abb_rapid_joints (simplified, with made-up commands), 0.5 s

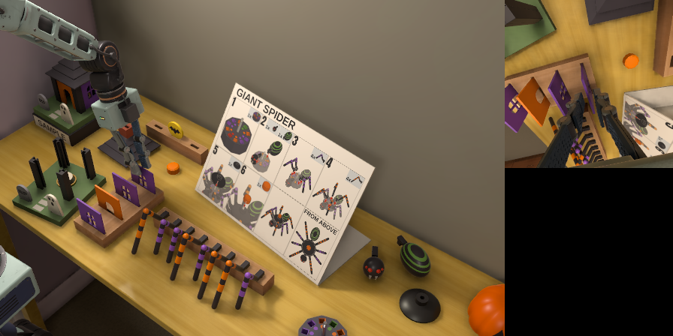R joints -25 31 -24 109 -6 45 104, 485 -34 105, -3 -29 -96, 100 -9 0, 20. Torso joints 337. Base. Camera -306 -869 1131, 61 40 -68, 55 -84 0
MoveAbsJ [-24.9,31.0,-23.9,108.8,-6.3,45.4,103.7], v10, fine, tool0;
g_MoveTo 20.0;
Set_torso [336.8];
Set_base [0.0,0.0,0.0];

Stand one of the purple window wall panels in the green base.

MoveAbsJ [-24.7,32.8,-23.6,109.3,-5.9,43.1,103.8], v40, fine, tool0;
Set_base [0.0,-0.1,0.0];
